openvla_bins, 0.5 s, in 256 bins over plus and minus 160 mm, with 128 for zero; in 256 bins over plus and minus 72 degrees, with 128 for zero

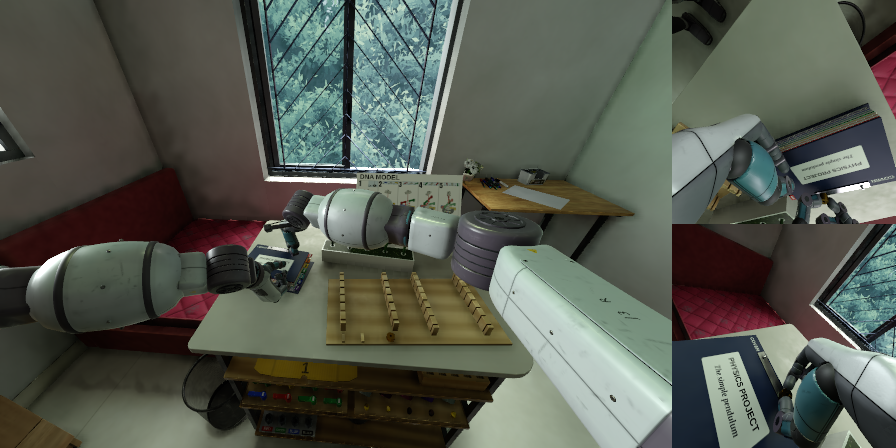R -162 96 824, 0 85 53, -40 -48 78, 2, tips 24 42 132, 27 75 134, 9 53 89. L -168 145 706, 25 -28 93, -19 -95 -24, 0, tips 22 -43 153, 24 -73 155, 9 -54 93. Base. Head 0 32. Camera 572, 0 -85 -53

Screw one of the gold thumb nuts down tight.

128 129 125 129 207 178 0 127 123 132 127 132 132 128 128 123 128 128 128 128 128 128 17 128 128 128 128 128 128 128 128 128 128 128 128 128 128
